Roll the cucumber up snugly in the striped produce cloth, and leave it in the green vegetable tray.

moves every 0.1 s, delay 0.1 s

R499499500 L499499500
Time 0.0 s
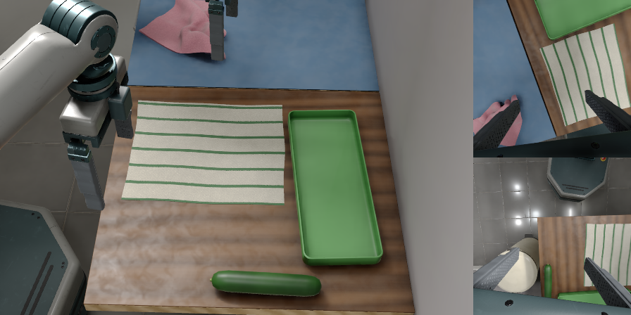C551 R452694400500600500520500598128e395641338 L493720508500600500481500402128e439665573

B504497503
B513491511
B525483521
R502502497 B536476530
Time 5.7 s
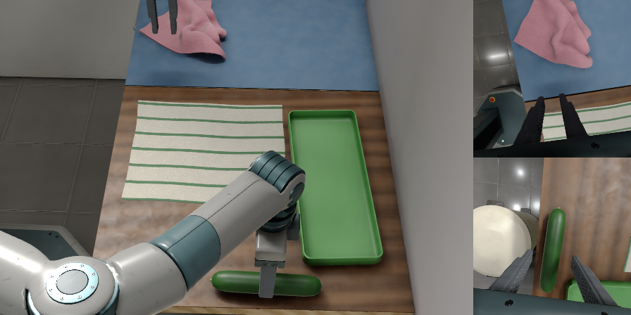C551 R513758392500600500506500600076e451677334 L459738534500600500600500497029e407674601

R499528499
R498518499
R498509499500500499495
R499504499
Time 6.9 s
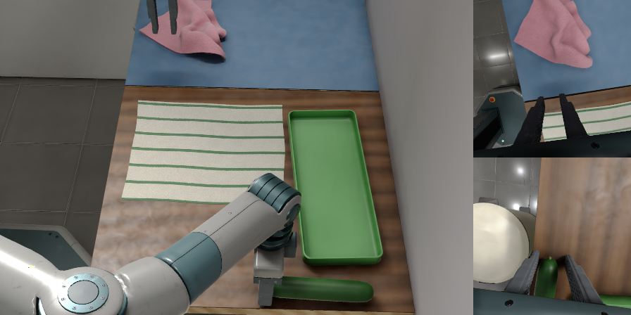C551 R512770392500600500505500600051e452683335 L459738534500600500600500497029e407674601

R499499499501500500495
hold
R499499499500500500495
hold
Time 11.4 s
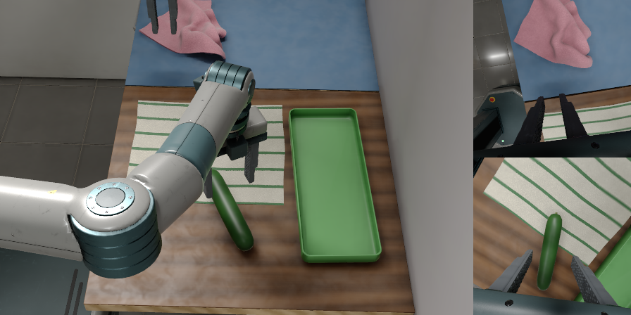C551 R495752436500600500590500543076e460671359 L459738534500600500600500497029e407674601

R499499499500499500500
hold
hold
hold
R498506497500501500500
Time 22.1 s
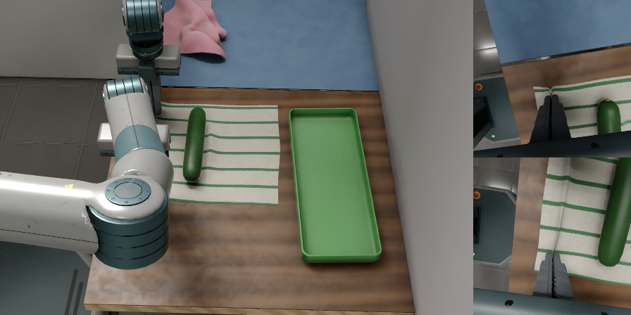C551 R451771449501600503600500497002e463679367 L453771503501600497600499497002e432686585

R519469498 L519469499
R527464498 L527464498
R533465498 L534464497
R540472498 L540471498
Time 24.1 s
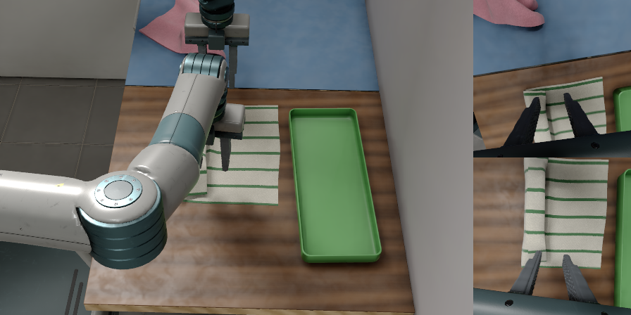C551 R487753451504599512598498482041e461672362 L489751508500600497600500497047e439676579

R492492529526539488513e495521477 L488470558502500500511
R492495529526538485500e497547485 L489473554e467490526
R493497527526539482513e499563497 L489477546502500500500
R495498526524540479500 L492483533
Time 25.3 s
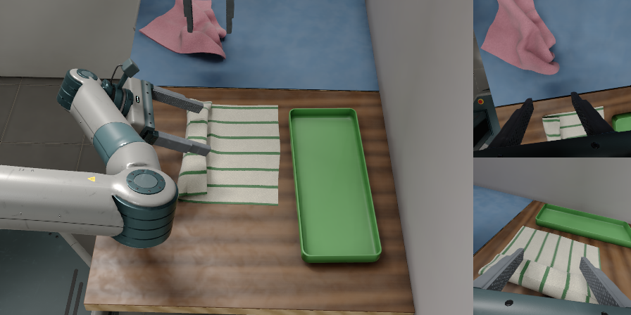C551 R482753474586549510512499401110e462703394 L484737534501600500600499497075e422671593

R494508501e494475548
Re497484523
R498502497
hold
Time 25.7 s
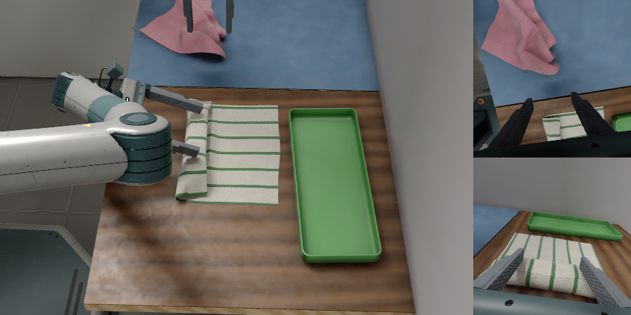C551 R480756476593537498497500400110e459696413 L484737534501600500600499497075e422671593

hold
hold
R500502500e500497502
R501505499e499496505
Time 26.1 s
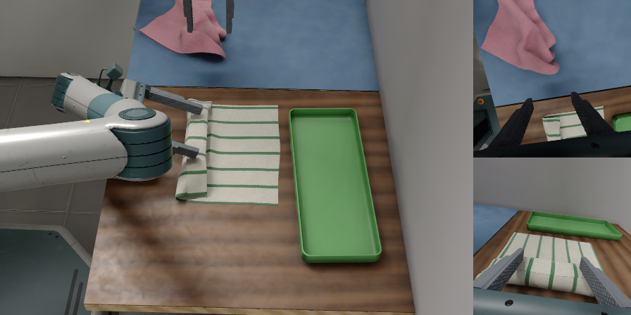C551 R480756475593537497497500400110e459695414 L484737534501600500600499497075e422671593

R503509499e499494506
R505510499e499494506
R512509499500500499500
R519509499
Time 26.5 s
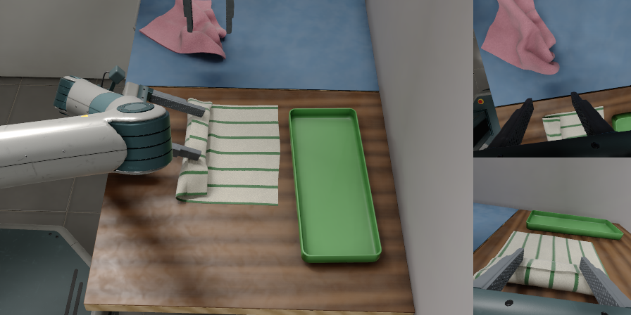C551 R481758475593537497497500400110e459693415 L484737534501600500600499497075e422671593

R532511498500500498500
R543513497500500498500
R550513497500499498500e503499489
R553512497500499497500
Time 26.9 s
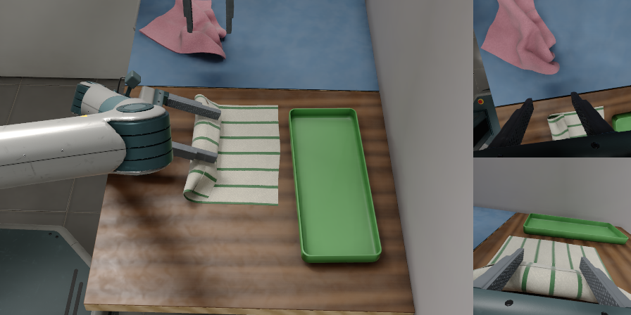C551 R491760475594533496496500400110e460692414 L484737534501600500600499497075e422671593

R555512497500499497500
R556512497500499497500
R556511497500499497500
R554510497500499496500e500508497
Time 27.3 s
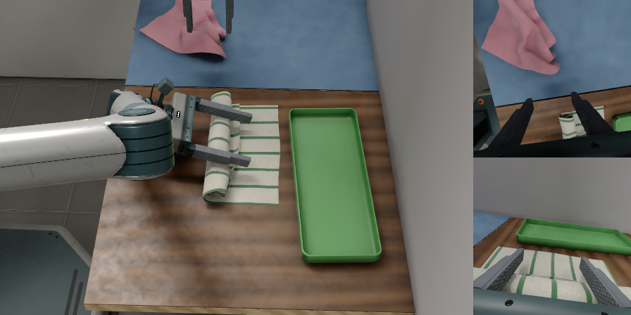C551 R509762474595530496496500400110e461691411 L483737534501600500600499497075e422671593

R547508497500500496500e499507500
R537504498500500496500e499505501
R521494499e500499501
R506485499500500496500e500494502
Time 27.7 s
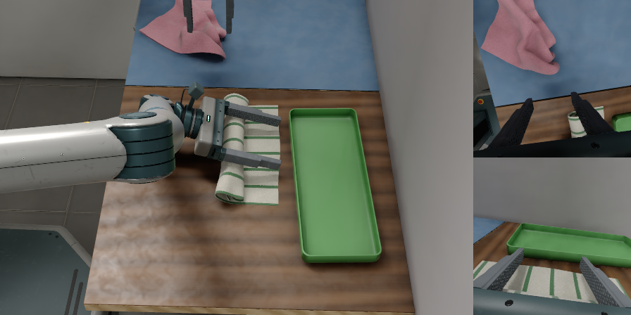C551 R523764474596528497496500400110e461692410 L484737534501600500600499497075e422671593

R484476500500500495500
R465472500500500493500
R448475501500500492500
R440481501500500492500e496500516
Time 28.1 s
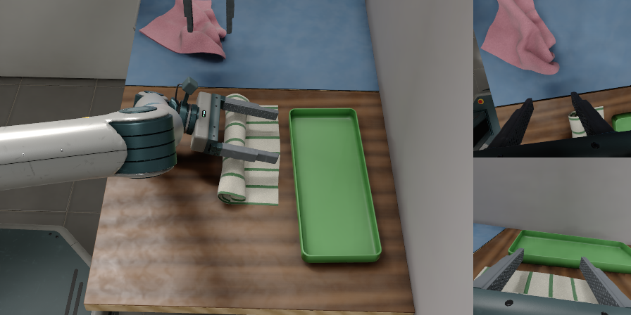C551 R518758474597523497497500400110e461689410 L484737534501600500600499497075e422671593

R444490501500500493500e494503522
R453497501
R468502500
R481504499500501498500
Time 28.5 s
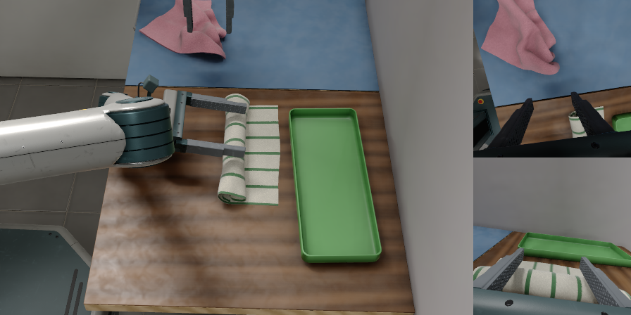C551 R502754475599517497497500400110e460689415 L484737534501600500600499497075e422671593

hold
R496502499
hold
hold
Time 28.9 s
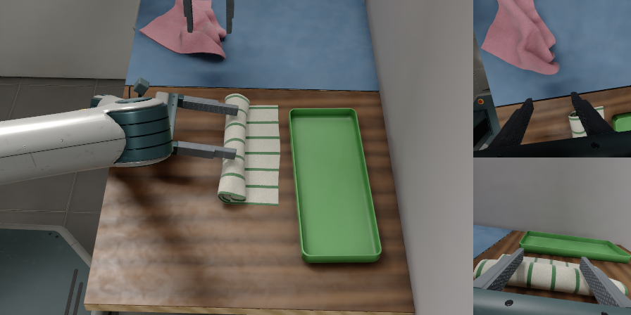C551 R499756475599516497497500400110e459691417 L484737534501600500600499497075e422671593

hold
R503500499
R508502499e500499500
R512506499e500499500
R514508499e499500503
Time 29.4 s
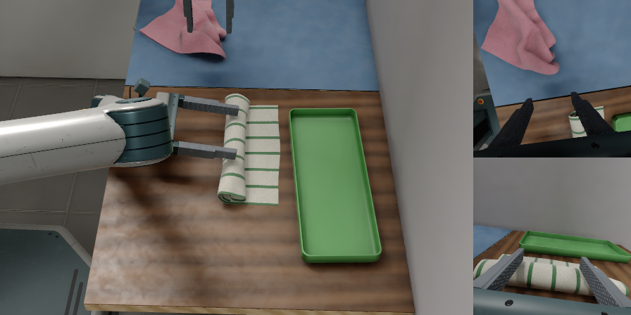C551 R500756475599516497496500400110e459691417 L484737534501600500600499497075e422671593

R515509499e499501503
R517507498e500500500
R524507498500499500500e500498501
R534508497500499499500e500499501
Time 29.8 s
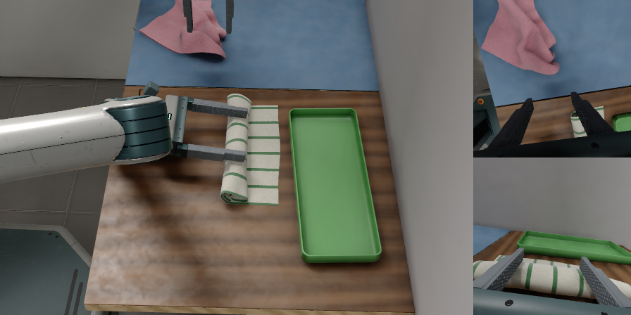C551 R505758475599514496496500400110e459691418 L483737534501600500600499497075e422671593

R545509497e500499501
R551509497500500499500e500502500
R554508497500500499500e499502502
R556508497e498505505
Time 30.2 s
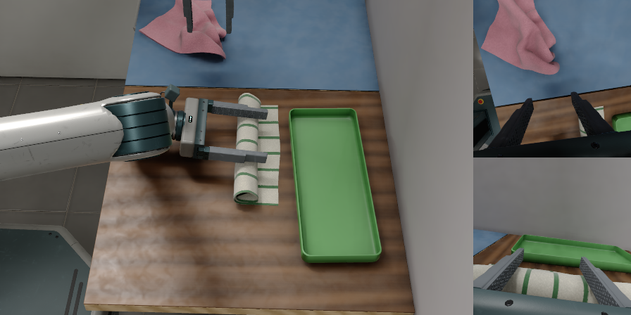C551 R517758474599512497497500400110e459689418 L484737534501600500600499497075e422671593

R556509497500499499500e497507507
R553507497500499498500e497511507
R545506498e497513507
R534503498500499498500
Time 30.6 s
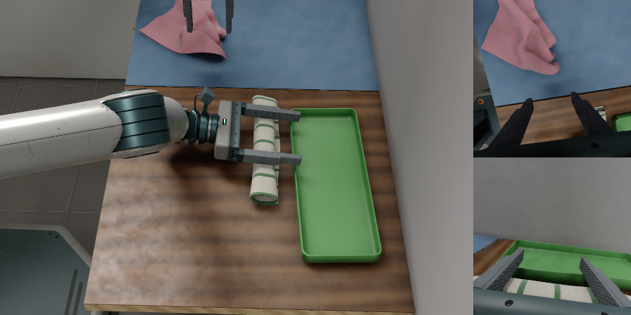C551 R535759473599511496496500400110e458689419 L484737534501600500600499497075e422671593

R522495498 L500498498
R511485497 L501499496
R502473491500500500500e506482483 L506501487
R494465482500500503500e511471470 L512504476
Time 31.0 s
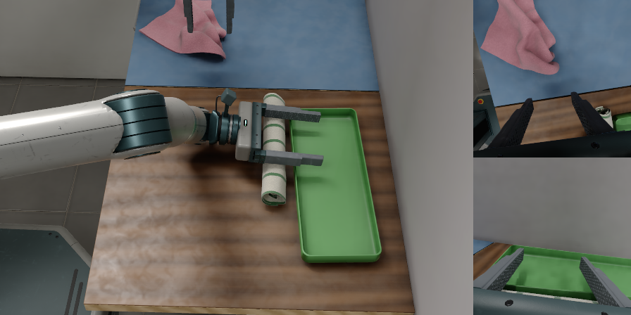C551 R544758473599510497497500400110e458689419 L484737534501600500600499497075e422671593

R485464467501500508500e513462450 L520508460e536501472
R478470453501500512500 L528511448e545500462
R472475443501500515500 L533513439
R468479436501500517500 L535515435
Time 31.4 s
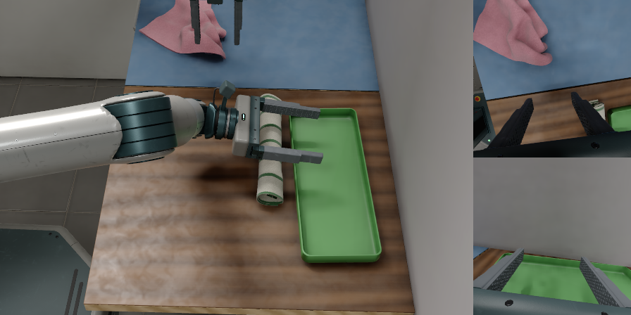C551 R541749465599517497497500400110e462678407 L489739525500600500600500497075e431671586

R465481434501500519500e499450427 L535516434
R464482433501500519500e493449427 L536515434
R464482433501500519500e487449427 L536515434
R464482432501500520500e482455425 L536515434
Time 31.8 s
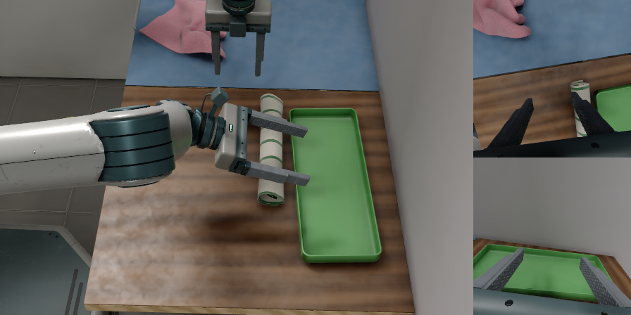C551 R531743446594535497497500400110e463662385 L501744505500600500600500497075e446672570

R464482432500501520500e478467416 L536515434
R464483433501501520500 L535515436
R467485441501500517500e472486419 L530512445500500499500
R472487451501500514500e474492433 L523510457
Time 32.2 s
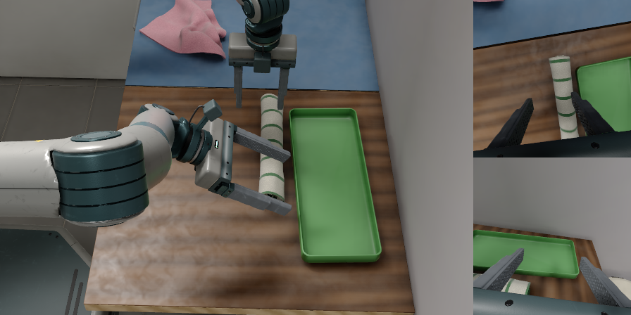C551 R521738425585553497497500400110e457650360 L512749485500600500600500497075e458675550

R480491467500500510500 L514505473
R488494481 L507502486
R494497492
R497498497
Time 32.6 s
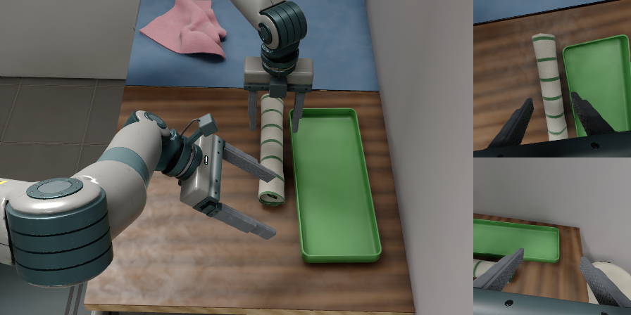C551 R514734412577563498497500400110e450647343 L518752474500600501600500497075e463677538

R498499499500500501500
hold
hold
hold
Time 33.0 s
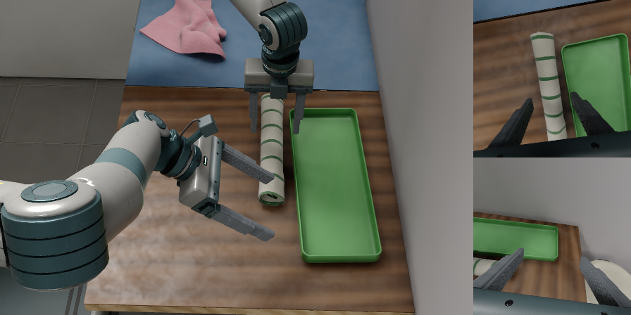C551 R514734412577564498497500400110e449647342 L519752473500600500600500497075e463677538

hold
hold
L499499501
R499499501
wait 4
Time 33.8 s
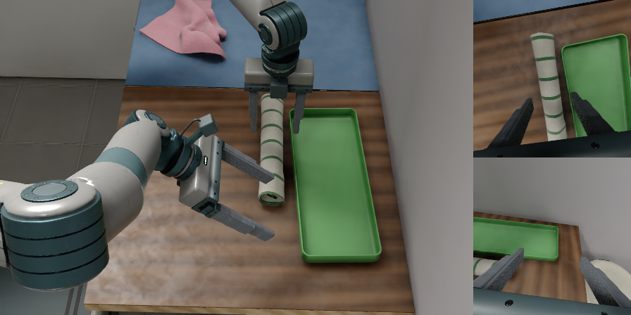C551 R514734412576564498497500400110e449647342 L519752474500600500600500497075e463677538

L497506500500500500496
L496514501
L494526501500500500495
L493534501
L494538500500500500496
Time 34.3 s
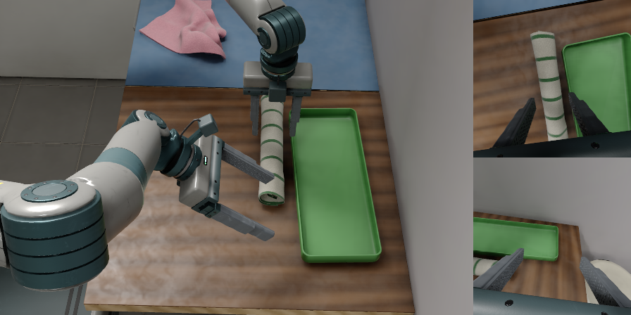C551 R514734412576564498497500400110e449647342 L518756474500600500600500497066e463679539

L496536500
L497529500500500500495
L498521500
hold
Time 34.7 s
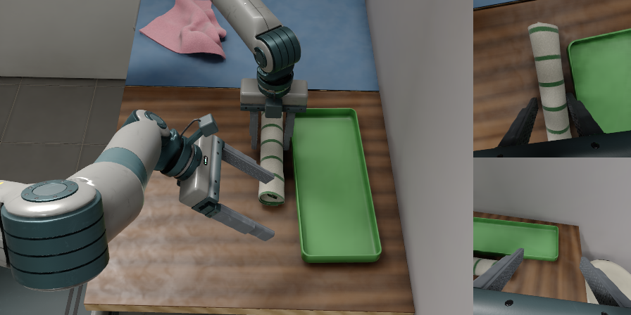C551 R514734412576564498497500400110e449647342 L517767474500600500600500497057e463686539

L499505500
hold
L499500500500500500495
hold
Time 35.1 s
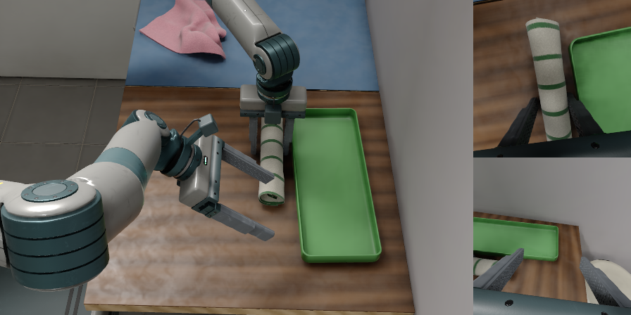C551 R514734412576564498497500400110e449647342 L517770474500600500600500497057e463687538

L499499500500500500495
hold
L499499500500500500495
hold
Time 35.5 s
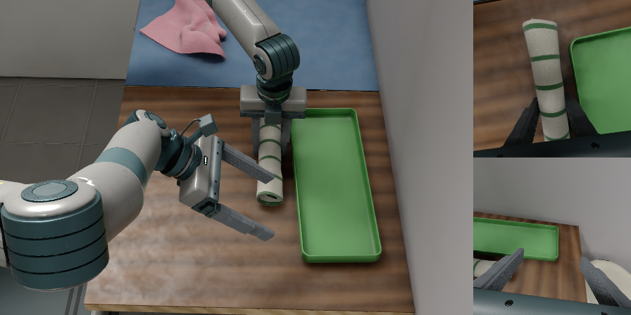C551 R514734412576564498497500400110e449647342 L517770474500600500600500497047e463688538

L499499500500500500495
hold
L499499500500500499495
L499498500
L500495500
L501487500500500500500
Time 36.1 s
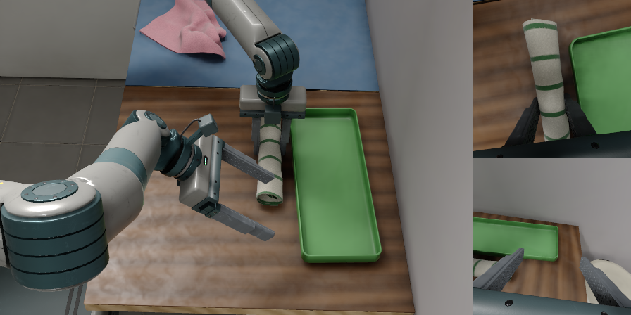C551 R514734412576564498497500400110e449647342 L517770474500600500600500497045e463687539

L503476499500500500504
L506463498
L511453494500500499500
L520455487500499498500
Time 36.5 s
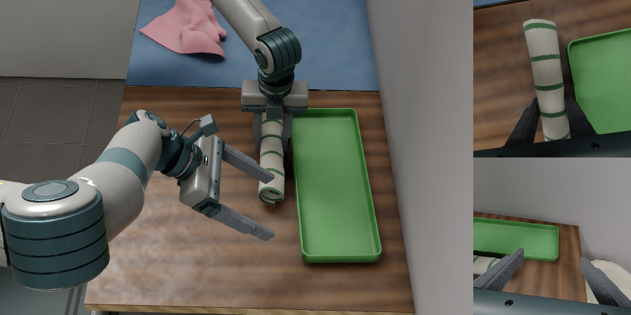C551 R514734412576564498497500400110e449647342 L518765474500600500600500497045e463685538

L529463477500499496500e509482466
L538476467500498494500e513489450
L547486462500498493500e513495439
L553493465500498492500
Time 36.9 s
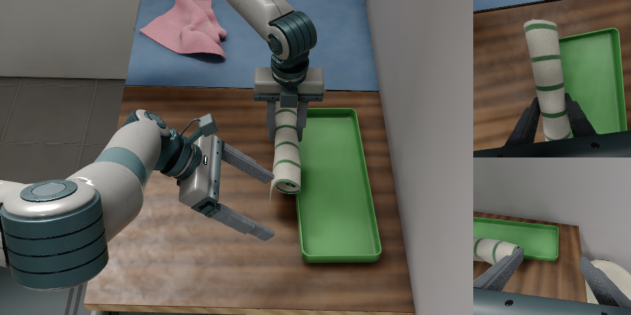C551 R514734412576564497497500400110e449647342 L526753468503600500600497498045e466679530

L557499472500498491500
L557508483500498491500
L553515492500498491500
L541517498500498493500
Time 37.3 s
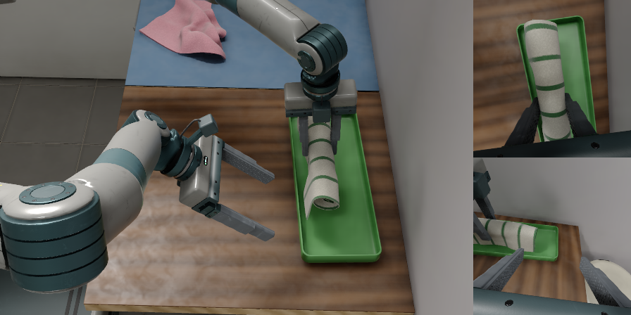C551 R514734412576564498497500400110e449647342 L543753458511599500599489500045e468680511

L528516501501498494500
L514510502
L506505502
hold
